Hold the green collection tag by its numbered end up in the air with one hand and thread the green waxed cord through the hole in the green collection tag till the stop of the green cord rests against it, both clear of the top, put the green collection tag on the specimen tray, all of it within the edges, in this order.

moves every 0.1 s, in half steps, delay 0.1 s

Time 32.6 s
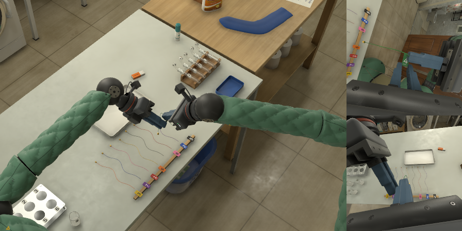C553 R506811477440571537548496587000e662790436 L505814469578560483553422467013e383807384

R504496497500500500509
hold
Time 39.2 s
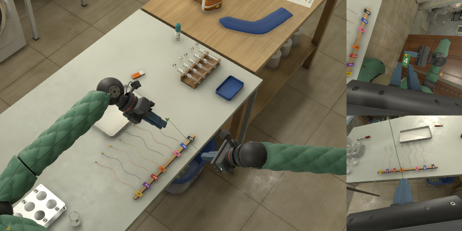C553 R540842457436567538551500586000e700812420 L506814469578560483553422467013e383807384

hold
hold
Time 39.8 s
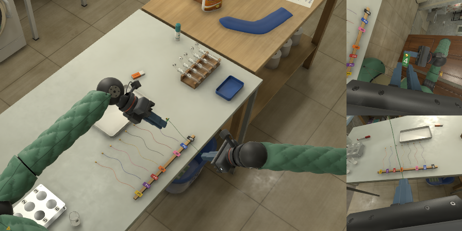C553 R541842457436567538551500586000e700812419 L506814469578560483553422467013e383807384

R505500496
hold
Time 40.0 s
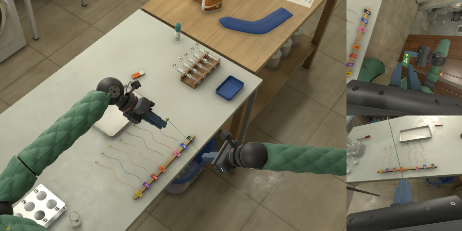C553 R541843457436567538551500586000e701812419 L506814469578561483553422467013e383807384

hold
hold
R495492502
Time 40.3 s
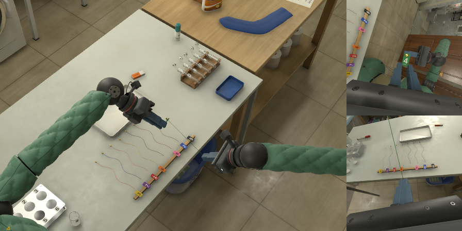C553 R541843457436567538551500586000e701812419 L506814469578561483553422467013e383807384

R487486507 L501496498
R482486517500502500500 L492498507501498503500e505512512
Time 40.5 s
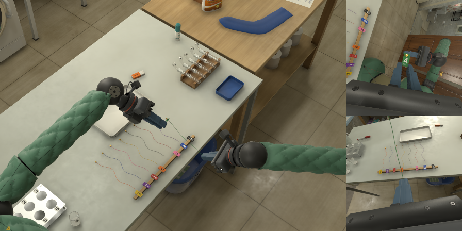C553 R540842458436567538551500586000e700812420 L506814469578561483553422467013e383807384

R478490529499504502500 L479500518504496505500e506522514
R469490547497504501500 L467504532505492507500
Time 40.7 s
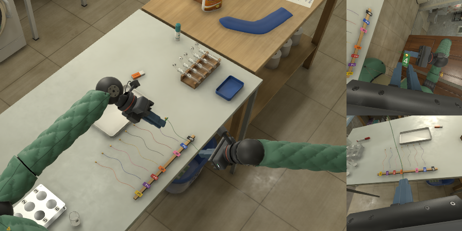C553 R538841460436567539552500585000e698811421 L504814471577562484555423467013e383808384

R457490563498506499500 L458508541508490511500
R446494576498510499500 L448512547509488514500
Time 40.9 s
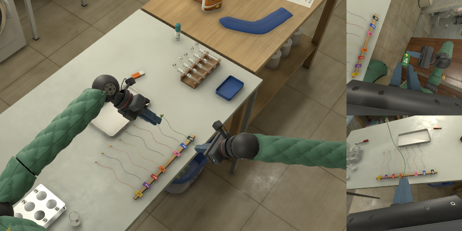C553 R534840466437567539553501585000e694811424 L500815475576564488558425468013e383810385

R442500580498510499500 L442518553510484515500
R440504584496510500500 L442524553510484515500e503496504
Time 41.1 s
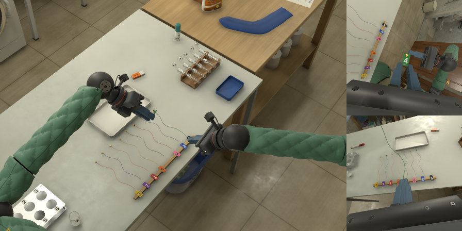C553 R527840475439568541557502582000e687810428 L494817481573568493563429468013e383810384

R441508586496512500500 L442530555511484517500
R444516586497512501500 L443534556510484519500
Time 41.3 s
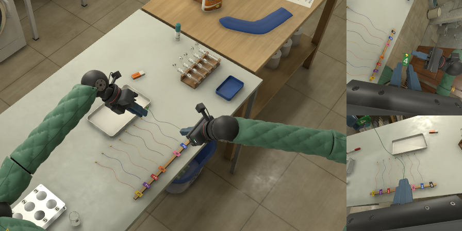C553 R521841485440569541560503580000e679810432 L487820487569572500568434469013e383809383

R446522585498512499500e414516534 L444538554510482519500
R448526586498512499500e412512530 L444540554509482518500
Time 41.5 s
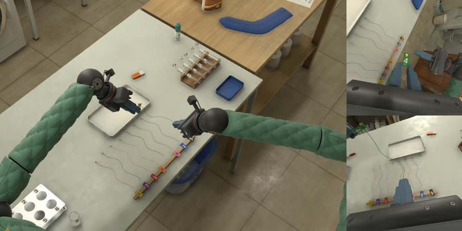C553 R514844494442570543563504578000e670811436 L481825494564577507575440471013e382809383

R447526583497512501500 L443542552509482518500e507504513
R447530583497512501500 L446546551508482520500e509498516
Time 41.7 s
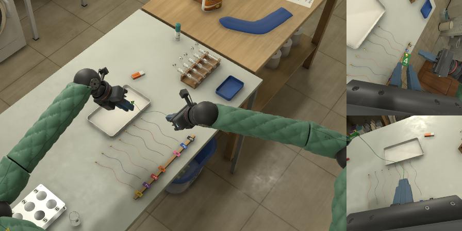C553 R509847504445570544566505575000e662812439 L474830500558580513580446475013e382810383

R447530583497512501500 L447544549508482520500
R449538584496512500500 L449550550507482522500
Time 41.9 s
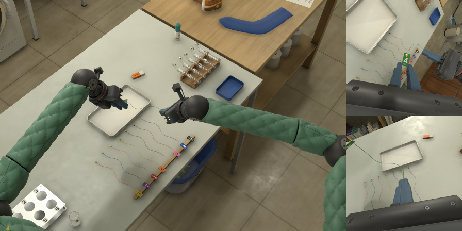C553 R502850513446571545569506572000e653813442 L468835506552584519585452479013e383809383

R447536583497512501500 L449548550507484522500
R448538581497512501500 L451548549506484519500
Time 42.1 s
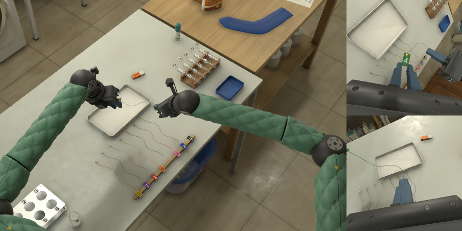C553 R497855523448572546572508569000e643815444 L462840511544587524590459483013e383810384

R449538579497512501500 L451552546506482519500e516504526
R448540581497512501500 L452554545505482521500
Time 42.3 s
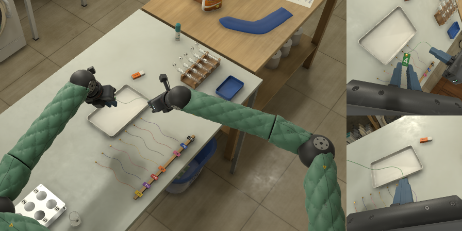C553 R491859532450573547575509566000e634818446 L457846517537589528593465488013e384810386

R450540578497512501500 L454552544505484521500
R457540568498510499500 L461550540502486517500
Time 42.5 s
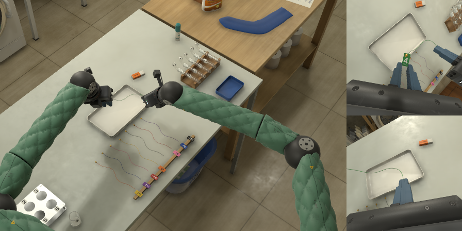C553 R485864541452574548577510562000e623821446 L451852522528591531596473494013e385810388

R468536553500508500500 L467542532501490512500
R477530535 L476532524501494507500
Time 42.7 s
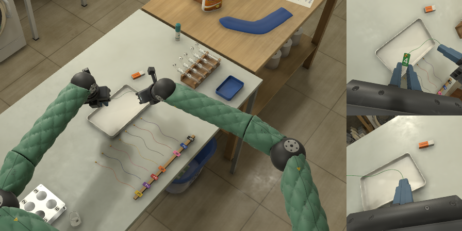C553 R480869548454575548579511560000e611824446 L447858527521592533598478498013e387811390

R487522520 L484522514
R495512509 L493510505
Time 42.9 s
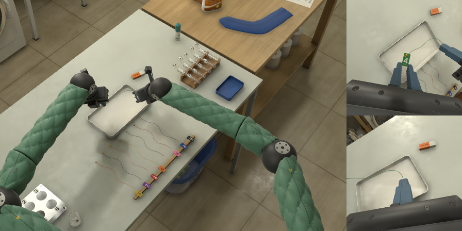C553 R478873552454574549580511559000e605826445 L444862529519592533598480499013e388812392

hold
hold
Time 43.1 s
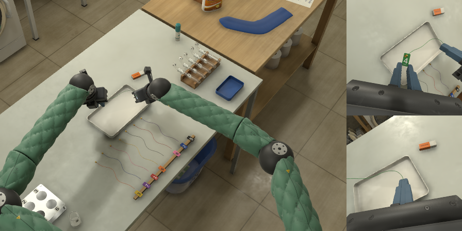C553 R477874553454574549580511559000e602827445 L443863530519592533598480500013e388813392

hold
R505506498502500496500 L501516498499500506500e513502518
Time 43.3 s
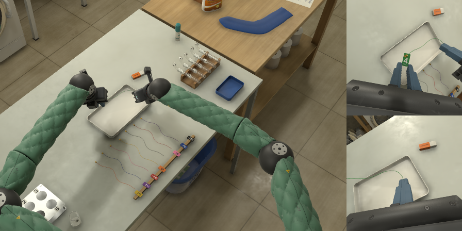C553 R477874553454574549580511559000e602827445 L443863530519592534598480500013e388813392

R506518497504500493500 L501538498496502512500e518502525
R506522497506500489500 L501552498493502514500
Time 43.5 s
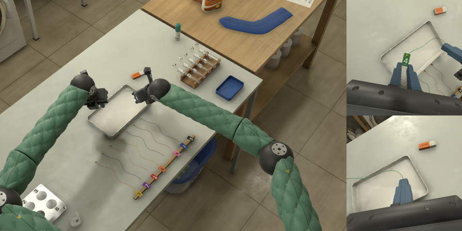C553 R478875553456575550580509559000e602827445 L443866530516593533599483499013e388812392

R508522497507502488500 L500560496491500518500
R509520496507502488500 L498564495491500520500
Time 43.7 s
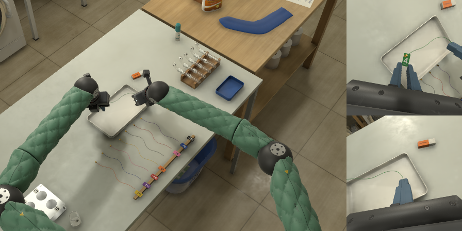C553 R478878553459575551581504559000e601828445 L443872530511595530599488499013e389812394

R508522493507502488500 L498560495491502520500
R507520495506502489500 L498548495494502515500
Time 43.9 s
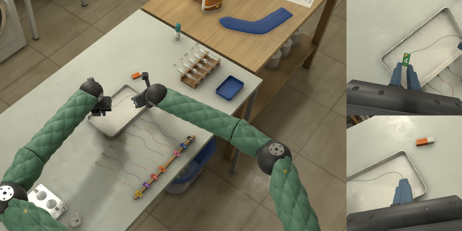C553 R479881553463576553581499558000e600827445 L443880530504596527600496499013e391814397

R508520497502500492500 L502536496497500510500e523510530
R510516498 L502524496497500505500
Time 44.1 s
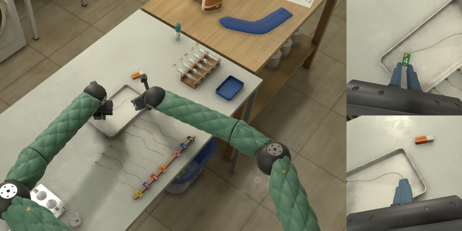C553 R479884552466576555581495558000e600827445 L442885529500597525600501499013e392815399

R512512499 L502514496
R512504502 L502506496
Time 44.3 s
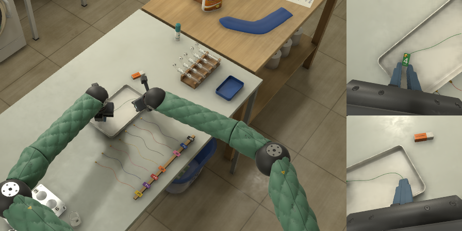C553 R480886553466577554581494558000e599829445 L442888529498597524600502499013e393815400

R511500501
R511496501 L501496498
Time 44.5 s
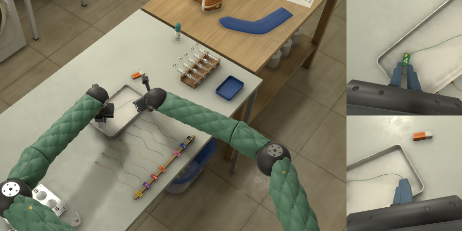C553 R481887553466577554581494558000e600829445 L443889529498597524600502499013e393815400

hold
R505494498
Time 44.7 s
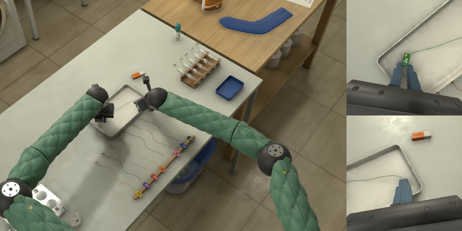C553 R482887554466577554581494558000e601829445 L442889529498597524600502499013e394815400

hold
hold
hold
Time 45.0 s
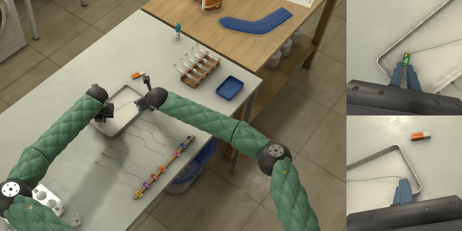C553 R482887554466577554581494558000e601829445 L442889529498597524600502499013e394815400

R502496496502500501514 L502496496500500500510
hold
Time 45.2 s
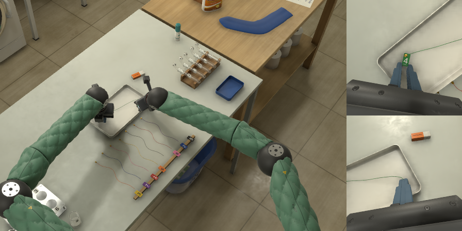C553 R482887554466577555581494558000e601829445 L442889529498597524600502499013e394815400

hold
hold
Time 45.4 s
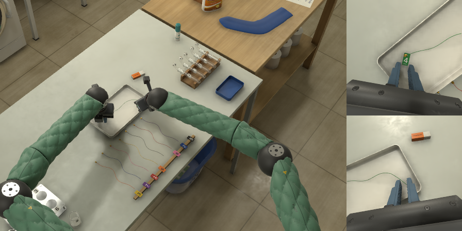C553 R482887554466576555581494558014e601829445 L442889529498597524600502499024e393815400

R505492496 L501492498
R506484494 L502484496
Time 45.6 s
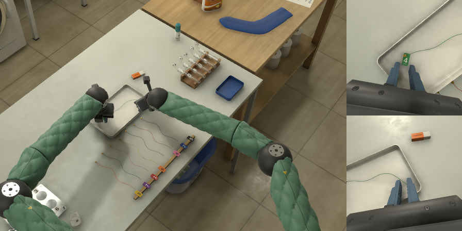C553 R482887554466576555581494558014e601829445 L442889529498597524600502499023e393815400

R506468492 L503468495
R507450486 L504448493
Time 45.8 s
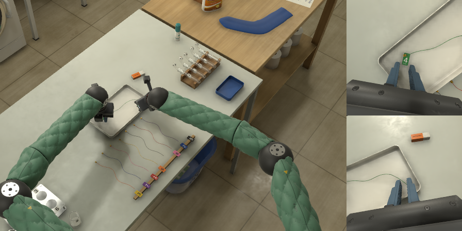C553 R483885553466576555581494558014e602829445 L442887529498597524600502499023e393815400

R514430478500500500536 L502426488500500500527
R522410471 L502406479e498476495
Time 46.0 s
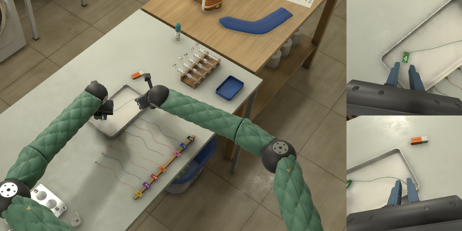C553 R483879552466576555581494558014e604826445 L442881528498597524600502499023e393814399

R530404468 L502400471e498472495
R532408465 L500406466e495474488
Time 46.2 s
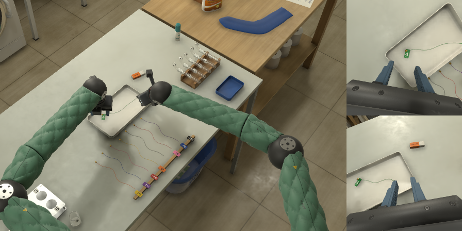C553 R486869549466576555581494558041e609820446 L442871526498597524600502499050e391811397

R529430470 L498430470
R519456481 L500454479
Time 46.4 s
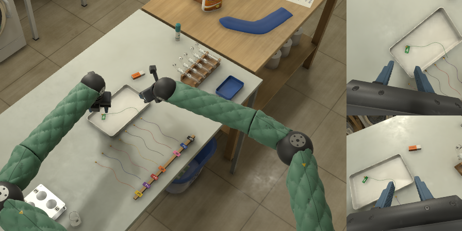C553 R489860545466576555581494558050e615814446 L442861522498597524600502499050e390807394

R510480489 L499478488
R506490497 L498490495
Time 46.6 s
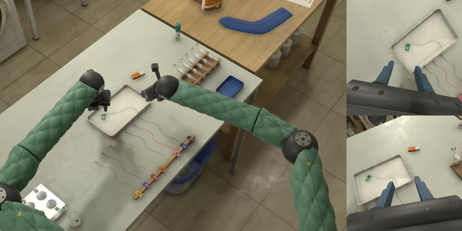C553 R491857543466576555581494558050e618811446 L442858521498597524600502499050e389806392

hold
hold
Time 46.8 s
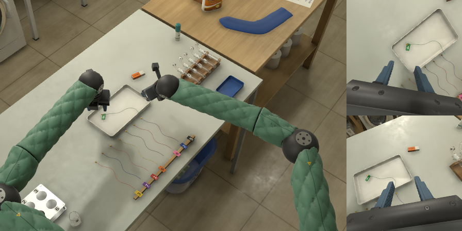C553 R491857544466576555581494558050e618811446 L441858521498597524600502499050e388806392

hold
hold
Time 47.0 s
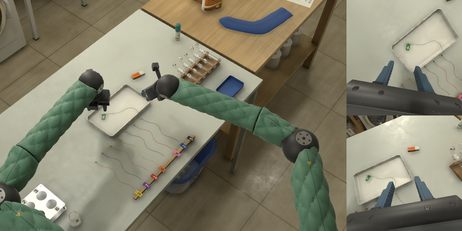C553 R491856544466576555581494558050e619810446 L441858520498597524600502499050e388806392

L504496497
hold
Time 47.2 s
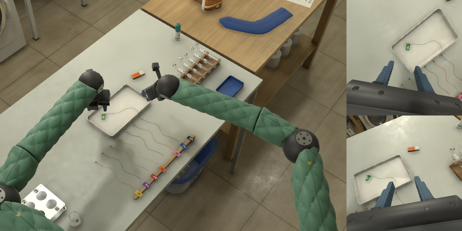C553 R491856543466576555581494558050e619810446 L441857520498597524600502499050e388806392

hold
hold
